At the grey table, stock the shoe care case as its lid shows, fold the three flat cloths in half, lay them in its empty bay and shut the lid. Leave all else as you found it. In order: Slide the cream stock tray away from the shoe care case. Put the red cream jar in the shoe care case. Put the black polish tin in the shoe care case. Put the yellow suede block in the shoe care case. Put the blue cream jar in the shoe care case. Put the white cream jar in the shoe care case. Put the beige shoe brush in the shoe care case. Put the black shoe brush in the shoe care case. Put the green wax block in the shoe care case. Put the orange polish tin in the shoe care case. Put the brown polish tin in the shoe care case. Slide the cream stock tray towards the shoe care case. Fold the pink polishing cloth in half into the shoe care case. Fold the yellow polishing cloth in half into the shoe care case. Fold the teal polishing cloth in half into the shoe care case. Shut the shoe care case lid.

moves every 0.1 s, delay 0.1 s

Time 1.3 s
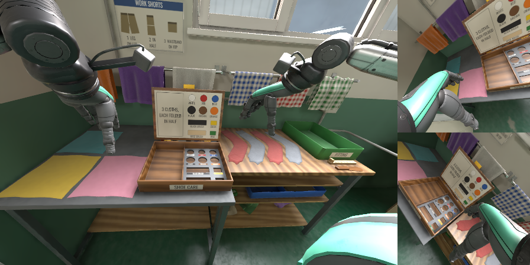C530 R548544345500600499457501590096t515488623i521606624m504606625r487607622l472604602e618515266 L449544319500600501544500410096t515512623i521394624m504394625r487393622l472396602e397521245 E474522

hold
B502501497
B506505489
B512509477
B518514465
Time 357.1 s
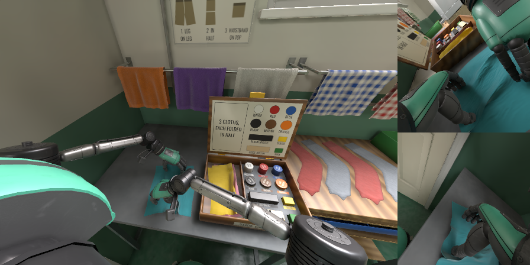C538 R460646314498600501403498523073t515498624i521585626m504585625r487586622l472588610e552581263 L465644355501600500401501516069t515499624i521415625m504415625r487414622l473412609e400561300 E526535

R490502501t504510500 L509501498t500493500
R490502501t503512500 L509501498499501499500t500492500
R491501501500500502500t502514500 L508501498t501491500
R493502501t501512500 L506502498500500498500t501491501
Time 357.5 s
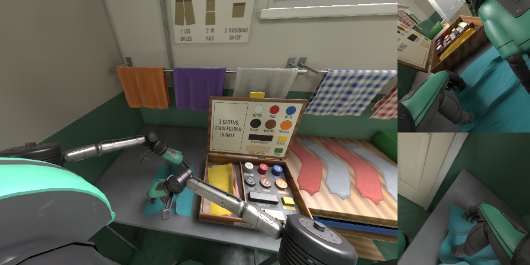C538 R456646314497600501403497524069t517501624i521585626m504585625r487586622l472588610e548581264 L469644355503600500401503516066t513497624i521415625m504415625r487414622l473412609e401562301 E526535

R495502501501500502500t501512500 L504502499t502491501
R497501500t500513500 L502501499
Lt503489500
Rt499510500 Lt503490500
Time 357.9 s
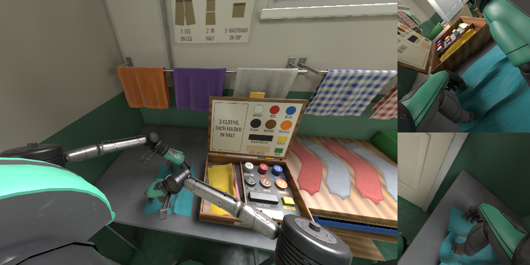C538 R454645314496600501403496523064t517507624i521585626m504585625r487586622l472588610e547581264 L470644355503600501401503516064t513495624i521415625m504415625r487414622l473412609e401563301 E526535

Rt499509500
Lt503492500
Rt498508500
hold
Rt498507500
Rt498506500
R499501501 L500498499t502495500
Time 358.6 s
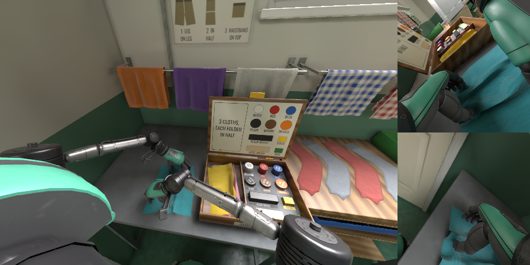C538 R454645314496600501403496524060t516510624i521585626m504585625r487586622l472588610e547581263 L470644355504600500401504516060t515490624i521415625m504415625r487414622l473412609e401563301 E526535

R499499501t497505501 L500492499t502495501
R500495500 L500484501t501500500
R500492500t498501500 L500480501499499500500t499504500i500501500r500501500l500501500
R500490500t501495500 L495481500499494500500t499509500i500497500m500496500r500497500l500498500
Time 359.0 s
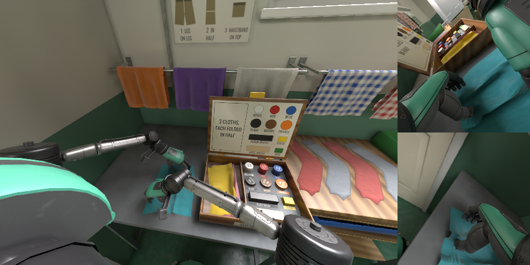C538 R454645314496600501403495524056t514515625i521585626m504585625r487586622l472588610e548581263 L471641354504600500401504516055t517486625i521415625m504415625r487414622l473412609e400561300 E526535

R500490500t501494499 L489485499500487500500t499504500i499500500m501500500r500501500l500499500
R500491499 L482489499500484500500t499507500i500495500m500495500r500495500l500495499
R500493499t501497500 L475491498499483500500t499502500i500498500m500499500r500499500l500499500
R500494500 L471493497499483500500t499508500i500493500m500493500r500493500l500494498
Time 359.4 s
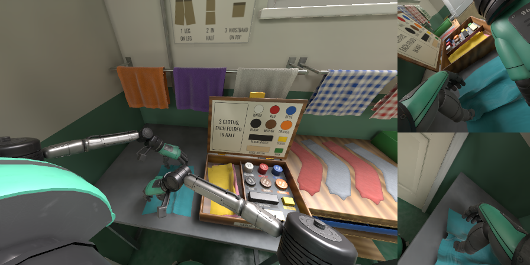C538 R454641314495600502403495524061t514510624i521585626m504585625r487586622l472588610e549580264 L466634354504600500400504501064t516492625i521414625m504413625r487413622l472411609e394554297 E526535

R501494500 L470494497500484500500t500502500i500499500m500499500r500498500l500499500
R503494500500500502500 L474495496500484500500t500507500i500494500m500494500r500493500l500495498
R506495501501499504500 L479496495499483500500t500503500i500498500m500497500r500497500l500498499
R509496501501499504500 L486498493499483500500t500507500i500493500m500493500r500494500l500494498
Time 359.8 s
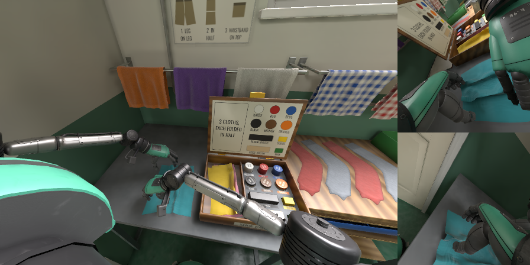C538 R454638314494600502403494524062t515508625i521585626m504585625r487586622l472588610e551579264 L455631353504600501403504477074t515498625i521409625m504409625r487408622l472407608e388542291 E526535

R512496502501499504500 L491500493499484501500t500502500i500497500m500497500r500498499l500498499
R514496502501499505500 L495501493500484501500t500504500i500495500m500495500r500495499l500496498
R517497502501499505500 L496501492500483501500
R517497503500499504500 L496501492500484500500t500504500i500497500m500496500r500496500l499495498
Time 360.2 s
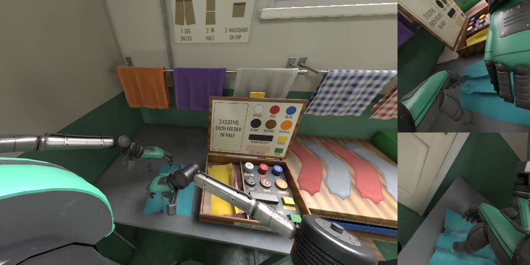C538 R459636315488599503403487522062t515508625i521585626m504585625r487586622l472588610e557581263 L450631350503600501412503453086t515504625i521403626m504403625r487403621l473404607e386534288 E526535

R516497503500499504500 L496501493500485500500
R514498503501500503500 L497501493500487500500t500502500i500498500m500497500r500497500l499496498e503487502
R512498503501500503500 L499501494499490500500t500501500l500498499e501494500
R510498503 L499501495499492500500i500499500m500499500e498501496
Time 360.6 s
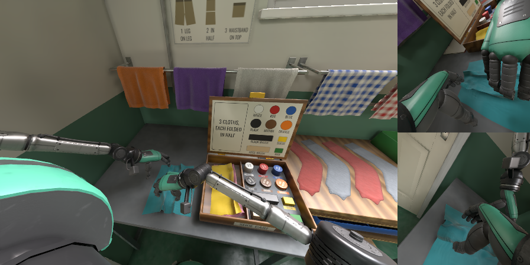C538 R465635316482598504404481521062t515508625i521585626m504585625r487586622l472588610e563583260 L448632347503600502424503435093t515507624i521399625m504399625r487398621l472399604e386527287 E526535

R508499502500499502500 L498501496500492500500
R509499502500499503500 L498501495500490500500t500502500i500499500m500499500r500499500l500499499
R511499504501499503500 L499502493500487500500
R512500505501500503500 L499503492500484501500t500503499i500498499m500497500r500498500l500498499
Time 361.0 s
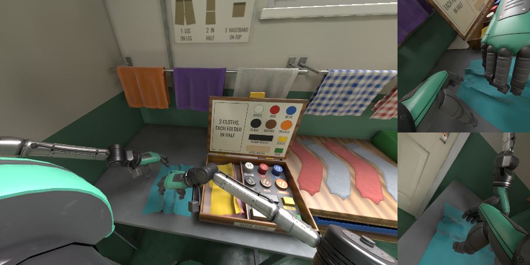C538 R469635317478597504405478520062t515508625i521585626m504585625r487586622l472588610e566583259 L448632345503600502433503426096t515509624i521398625m504398625r487397621l472398604e384529284 E526535

R510502506500500503500 L498504492500483501500
R507505506500499502500 L498504491500483500500t500502500i500496499m500497500r500497500l500496498
R505509507 L498504491500483500500
R503510505 L500505491500483500500l500499499
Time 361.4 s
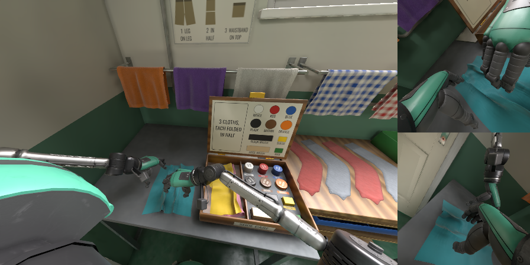C538 R473636320474597505405474519062t515508625i521585626m504585625r487586622l472588610e568585257 L447634341502600502452503412096t515511623i521399626m504395625r487395621l472397603e383532281 E526535

R501508503 L502506491500484500500
R501506501 L505508490500484501500
R500504500 L506511490499484501500
R500503500 L506513491499487500500
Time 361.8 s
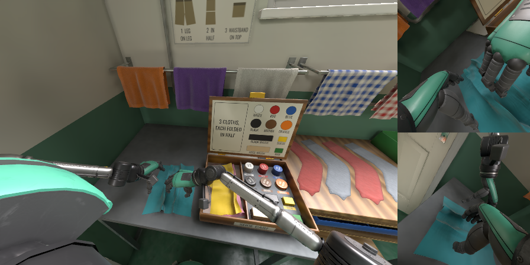C538 R474639321474597505405474519062t515508625i521585626m504585625r487586622l472588610e566586257 L448637337501600503475503403096t515512623i521396625m504394625r487393621l473399604e383535282 E526535

L504513493
R500501500 L502510496
hold
hold
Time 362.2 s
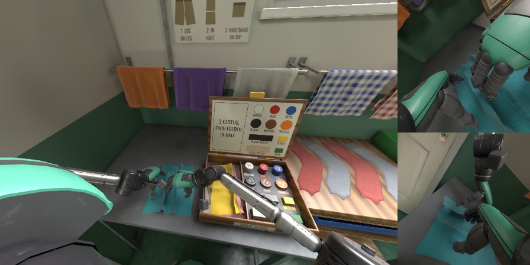C538 R474640321474597505405474519062t515508625i521585626m504585625r487586622l472588610e565586257 L449642334501600502487503401096t515512623i521396625m504394625r487393621l473399604e385539286 E526535

hold
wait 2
R500501500 L500501500
R500503500 L499504500
R499506500 L498506500
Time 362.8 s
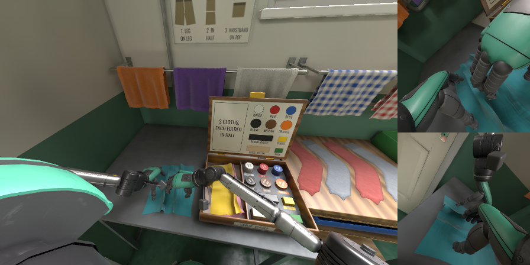C538 R474641321474597505405474519062t515508625i521585626m504585625r487586622l472588610e565586257 L449642334501600502486503401096t515512623i521396625m504394625r487393621l473399604e385539286 E526535

R499507500 L498507500
R499506500 L498506500
R499504500 L499504500
R499504500 L499504500
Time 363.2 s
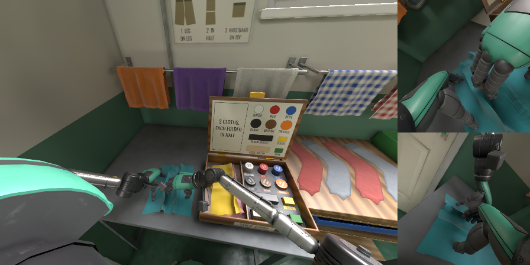C538 R474643322474597505405474519063t515508625i521585626m504585625r487586622l472588610e564587257 L449645335501600503486503401096t515512623i521396625m504394625r487393621l473399604e385540287 E526535

L499503500500499500500
hold
Lt501500500
Rt500501499 L499503500
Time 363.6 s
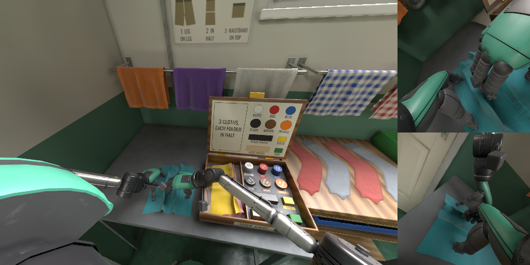C538 R473643322475597505405474519063t515508625i521585626m504585625r487586622l472588610e563587257 L449645335501600503487503401096t514512623i521396625m504394625r487393621l473399604e385541287 E526535

R500504500500500501500
R500503500 Lm500499500
R499503500
R499503500
Rt500502501 Lt502499500
hold
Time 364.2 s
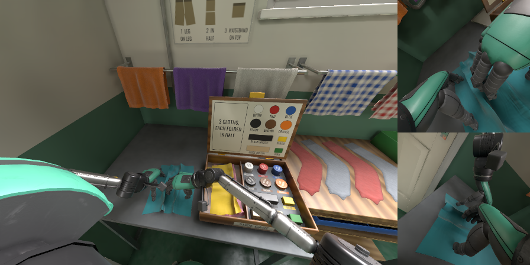C538 R473644322475597505405474519063t515507624i521585626m504585625r487586622l472588610e563587257 L449645335501600503487503401096t515512623i521396625m504394625r487393621l473399604e385541287 E526535

Rt500503501
Lt502500500
L498503500
L496504500t502502499
Rt500503500 L494504501t501503498
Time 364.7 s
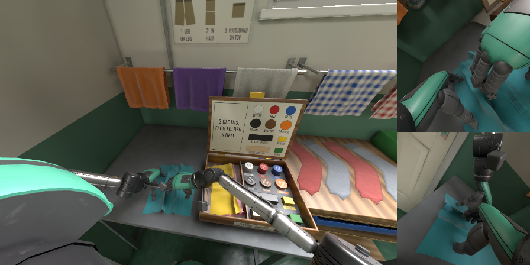C538 R473643322475597505405474519063t515507624i521585626m504585625r487586622l472588610e563587257 L448645335501600503487503401096t515512623i521396625m504394625r487393621l473398604e385541287 E526535

L490504501500499501500t501505498
L487503501500498501500m498499500
L486503502t499502499
Rt500503501 L486503502499498500500m496500501
